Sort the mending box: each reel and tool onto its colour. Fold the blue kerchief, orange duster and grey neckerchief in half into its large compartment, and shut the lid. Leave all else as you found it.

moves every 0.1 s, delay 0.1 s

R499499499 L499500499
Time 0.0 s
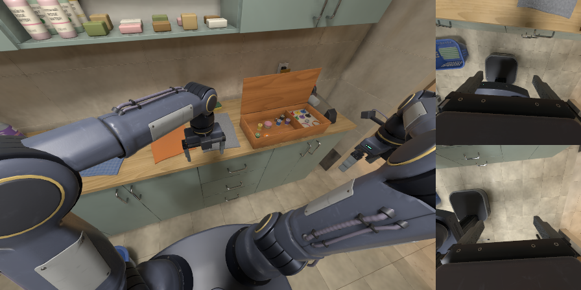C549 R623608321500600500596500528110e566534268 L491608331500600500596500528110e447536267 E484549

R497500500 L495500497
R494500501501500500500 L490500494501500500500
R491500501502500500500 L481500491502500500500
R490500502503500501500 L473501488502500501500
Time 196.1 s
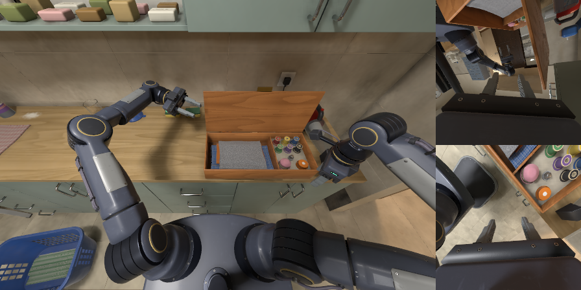C553 R588617303500600500564500577057e620567232 L483597368589508456544467583042e412579319 E500553

R505499494500503500500 L499495514488487500500
R506499494500503500500 L499496514488488501500
R506498494500503500503 L500495514488488501500
R505498495500503500500 L500494514488487501500
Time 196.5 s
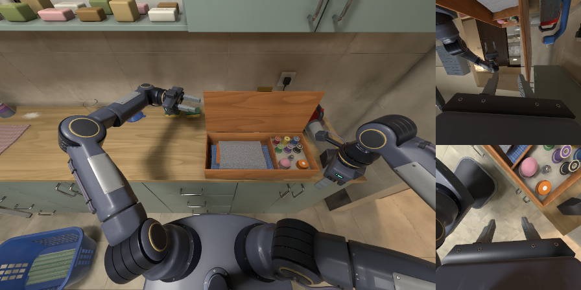C553 R591616301500600500567500574057e620569229 L483595374596503472528484595042e409577316 E500553

R504499495 L499495514488487500500
R503499496500501500500 L499496514488488500500
R502499497500502500500 L499496512489490501500
R502499497 L499496509492491501500
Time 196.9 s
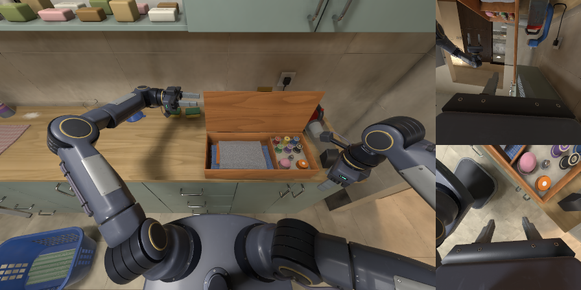C553 R592616300500600500569500572060e620570227 L483593381599500490510502599042e407574313 E500553

R502499497500501500500 L499497507494493500500
R502499497500501500500 L499498505495495500500
R502499498 L499499503497497500500
R501499498
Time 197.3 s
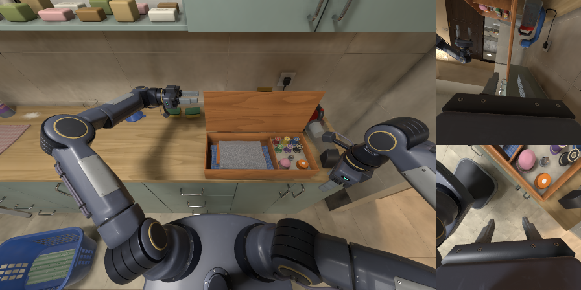C553 R593616299500600500571500571060e620571226 L482592384600500499501511599042e407572311 E500553

hold
L500499499
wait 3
L500499499
hold
hold
L506499498500500500495
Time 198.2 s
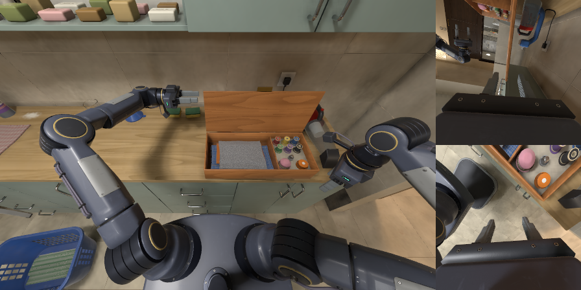C553 R593616299500600500571500571060e620571226 L483592384600500499501511599042e407572311 E500553

L512499497500500500492
L516499497501500500500
L515499498501499500487
L512499498
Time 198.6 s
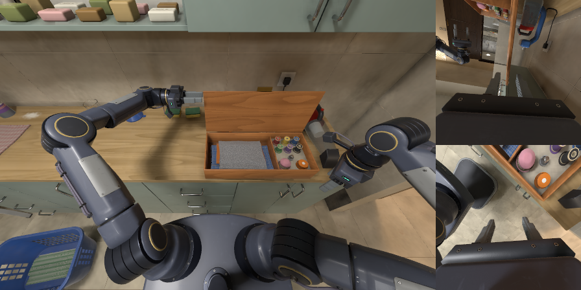C553 R593616299500600500571500571060e620571226 L488592384600500500500511599029e408571311 E500553

L508499498501500500493
L505499499
L505499499500500500493
L505499499
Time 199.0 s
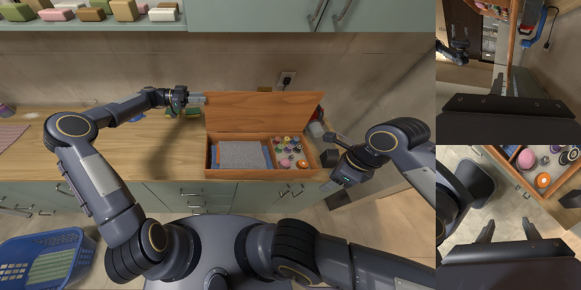C553 R593616299500600500571500571060e620571226 L491592384600500500500510600016e409571312 E500553

L504499499
L502499499
hold
hold
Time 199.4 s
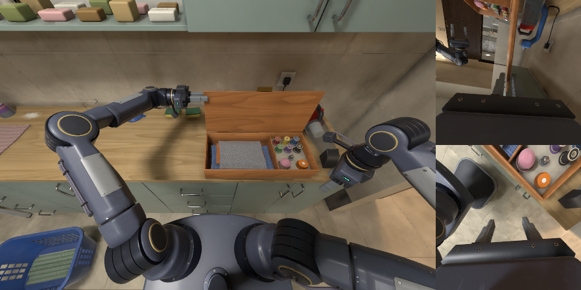C553 R593616299500600500571500571060e620571226 L493592384600500500500510599015e410570312 E500553

L500499496501500500500
L500499494503500500500
L500499492504500500500
L499499491505500500500
L499499488506500500500
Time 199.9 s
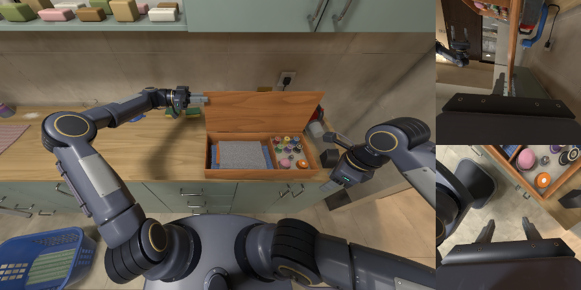C553 R593616299500600500571500571060e620571226 L493592382600500500500507600015e409570311 E500553

L499500486508500500500
L499500483509500500500
L500500481510501500500
L500501480511500500500
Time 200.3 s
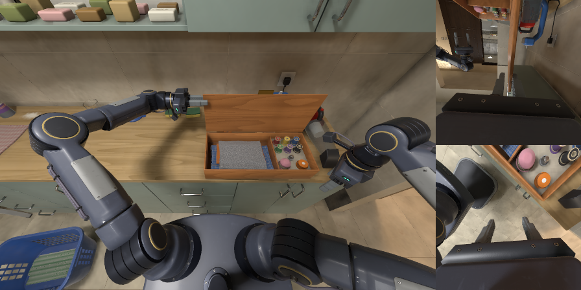C553 R593616299500600500571500571060e620571226 L493592377600500500500496600015e406567307 E500553

L500502479512500500500
L499503479512500500500
L499504479512501500500e490499489
L499504479512501500500
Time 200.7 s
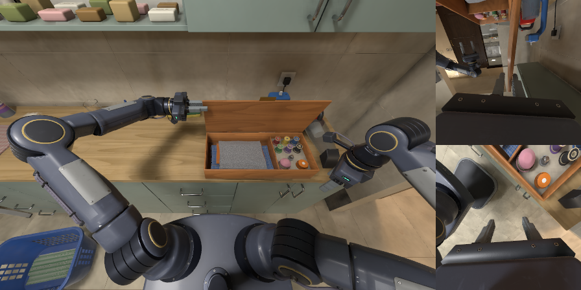C553 R593616299500600500571500571060e620571226 L493593368600500500500479598015e403565302 E500553

L499505480512500500500
L500506480512500500500
L500507481512500500500
L500508482511500500500
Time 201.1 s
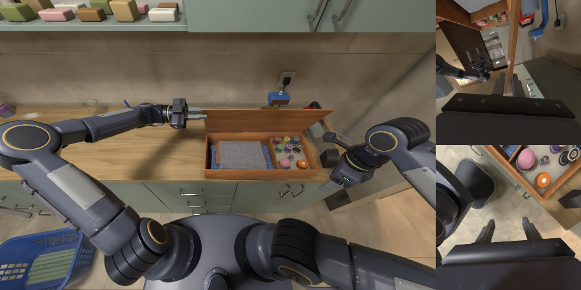C553 R593616299500600500571500571060e620571226 L493596360600500500500461592015e399564297 E500553

L499509481511501500500
L499510481512501500500
L500510482512500500500
L500511483512500500500
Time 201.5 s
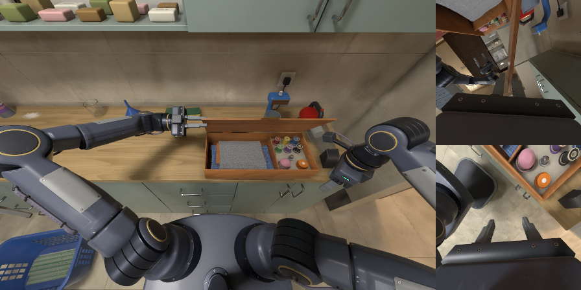C553 R593616299500600500571500571060e620571226 L493600353600500500500446584015e397564294 E500553

L499512483512500500500
L499512484512500500500
L500512485511500500500
L500514485512500500500
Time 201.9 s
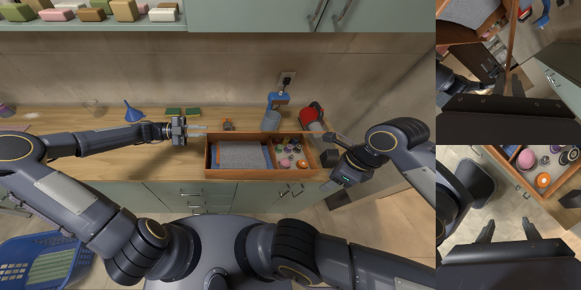C553 R593616299500600500571500571060e620571226 L493605346600500500500432573015e394566291 E500553

L500515485512500501500
L499515486512500500500
L500515487512501500500
L500515489511501500500
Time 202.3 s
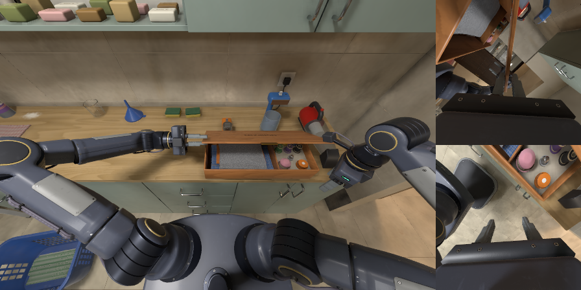C553 R593616299500600500571500571060e620571226 L493611340600500500500420560015e390570290 E500553

L500516489511500500500
L499515490511500500500
L499513492509500500500
L500512494508500500500
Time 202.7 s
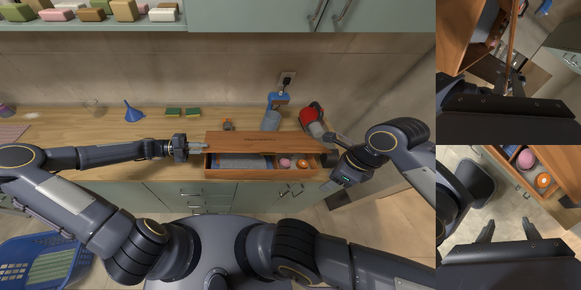C553 R593616299500600500571500571060e620571226 L493618335600500500500411545015e387575291 E500553

L500510494507500500500
L500507495505500501500
L500505497504500501500
L500503498502500500500
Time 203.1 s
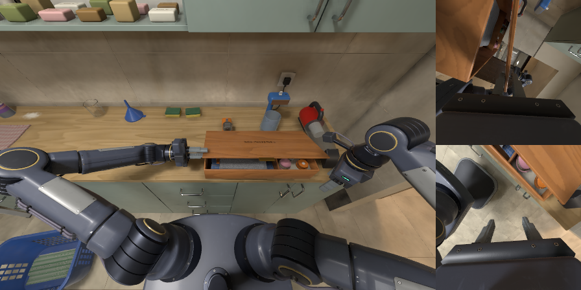C553 R593616299500600500571500571060e620571226 L493623333600500500500407536015e385579291 E500553

hold
hold
hold
L499500499501501502500
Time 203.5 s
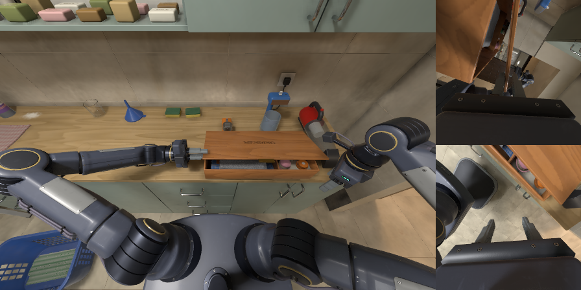C553 R593616299500600500571500571060e620571226 L493624333600500500500406534015e384580291 E500553

L499501499502501504504
L500503498503502506500
L500504498504502508508
L500505498505503509500
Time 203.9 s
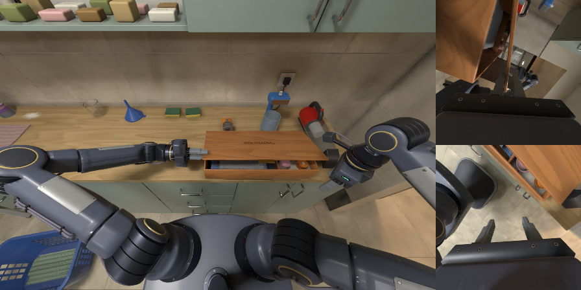C553 R593616299500600500571500571060e620571226 L493625333600507498507405531016e386577291 E500553

L499505497505503510503
L499505498505503510500
L499505498505503510500
L500505498505502509500
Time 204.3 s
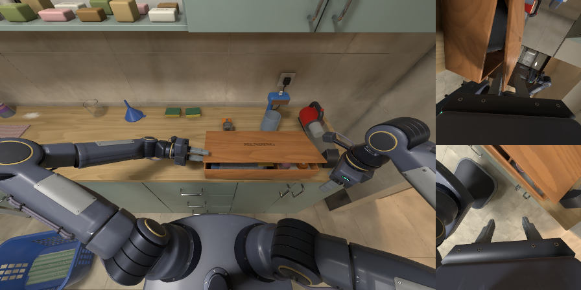C553 R593616299500600500571500571060e620571226 L493628332597522494523405523026e390570290 E500553

L500505498504502509505
L500504497503502509500
L500504498504501509500
L500504498504501508500
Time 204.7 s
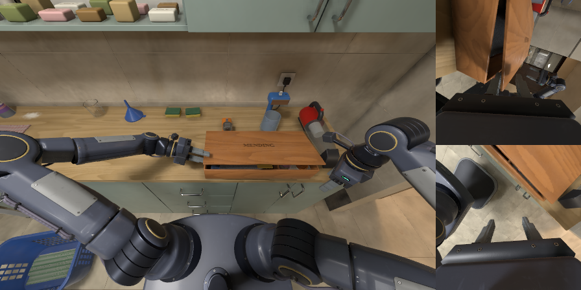C553 R593616299500600500571500571060e620571226 L493630332593535493536408517032e394564289 E500553

L500505498503501508504
L500505498503501508500
L500503498503501507500
L500502498502501505500
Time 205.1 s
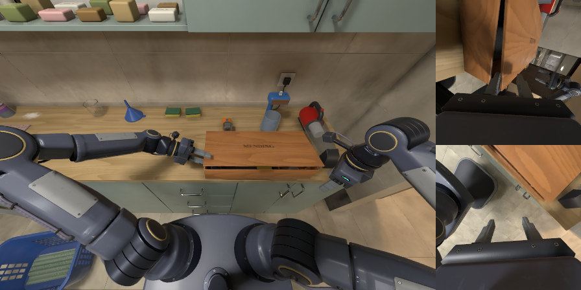C553 R593616299500600500571500571060e620571226 L493632331588546494547412512036e399558288 E500553

L500502498502501503500
L499502498
L498501498501500500500
L498501499502500500500
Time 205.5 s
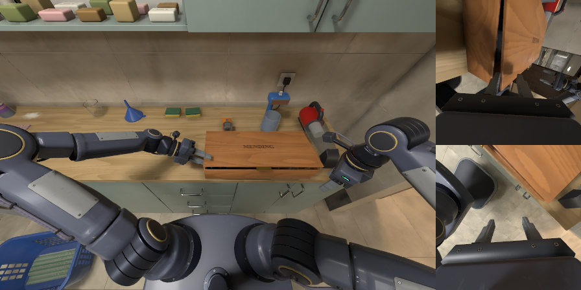C553 R593616299500600500571500571060e620571226 L493633331586550494550414509036e400557288 E500553

L498501499
L498501499502500500500
L498501498
L498501498502500499500
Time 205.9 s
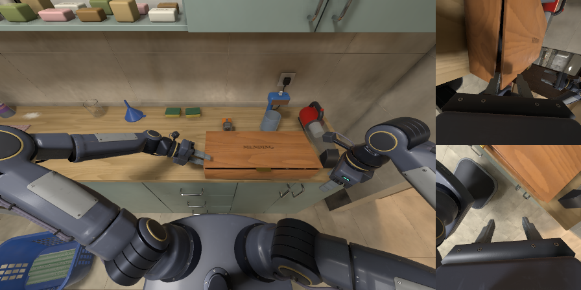C553 R593616299500600500571500571060e620571226 L492634331586550496550414507036e400557287 E500553

L498501499502500499500
L498501499
L498501499501500500500
L498501499
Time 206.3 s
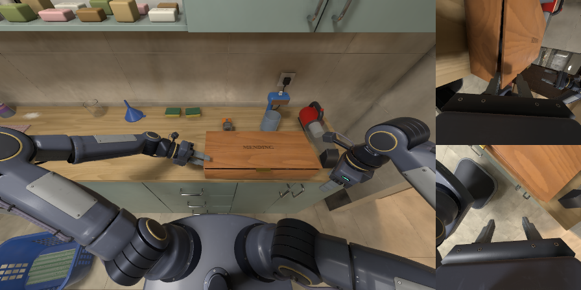C553 R593616299500600500571500571060e620571226 L491635331587549497549413505035e399558287 E500553

L498502499501500501500
L497502499502500501500
L497502499
L496503499
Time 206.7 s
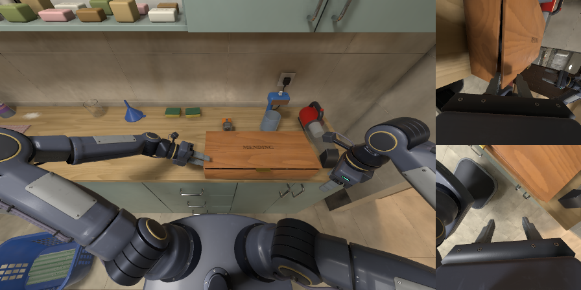C553 R593616299500600500571500571060e620571226 L491635330587549498549413503034e398558287 E500553

L495503499501500501500
L494504499
L492504499
L490504499500499502500
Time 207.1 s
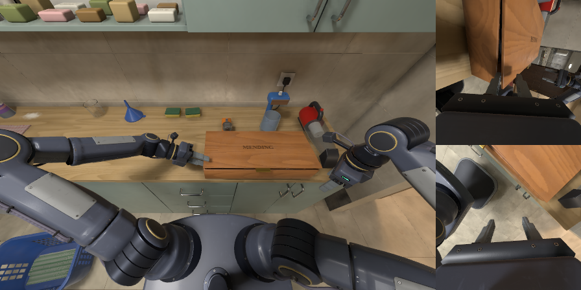C553 R593616299500600500571500571060e620571226 L491635330587548498549413501033e397558286 E500553

L487504499
L481501500
L481495499
L485495499
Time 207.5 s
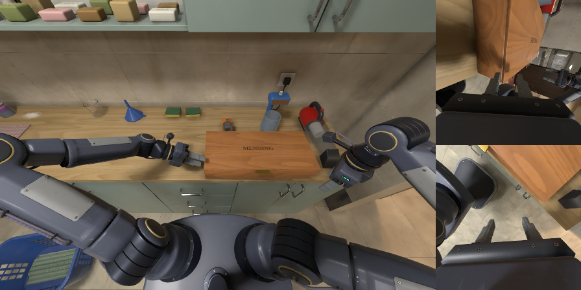C553 R593616299500600500571500571060e620571226 L486635330587550499550413502036e397558284 E500553

L488496499
hold
L497499499
hold
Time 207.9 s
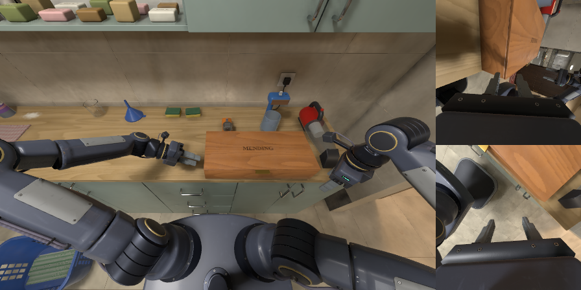C553 R593616299500600500571500571060e620571226 L481634330587550499550414502036e397555280 E500553

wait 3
R500499499500500500507 L495497497501500502505
R500499499500500500514 L489494494501500505515
L482490490500500508500
R500500499500500500521 L475487488500500511531
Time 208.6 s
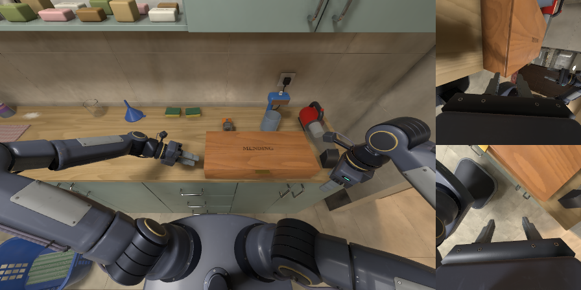C553 R594616299500600500571500571060e620571226 L479633329585553499553415501036e399552277 E500553

L467484485500500514500
R500500499500500500510 L463481482500501516530
L459479480500501517500
R500499499500500500507 L458479481500500517516
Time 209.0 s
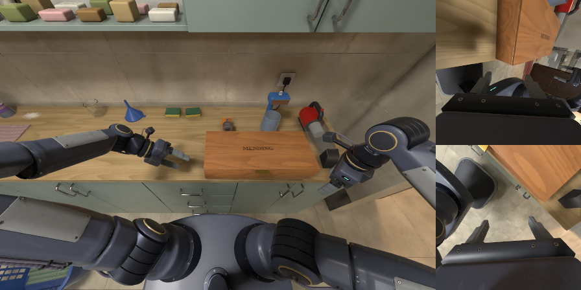C553 R594616299500600500571500571088e620571227 L466626323573569499569427501080e414539262 E500553

L460480482500500517500
R499499500500500500507 L461480482500501517510e545489477
L466483485500501514500
R499500500500500500507 L472486488500500511504
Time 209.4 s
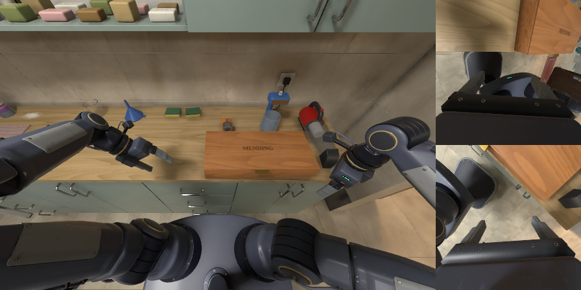C553 R593616299500600500571500571102e620571227 L449617316553585500585447500106e434532248 E500553

L480490492500501508500
L487494494499501506500
L494497497
R500499499
